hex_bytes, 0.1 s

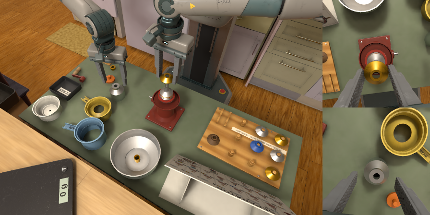R -184 624 577, 0 100 0, -99 0 17, 76. L 28 494 480, 0 100 0, -87 0 50, 50. Base. Camera 716, 1 82 58, 100 -2 0

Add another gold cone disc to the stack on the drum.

800800800800800800670801800833800800800A8C800800800
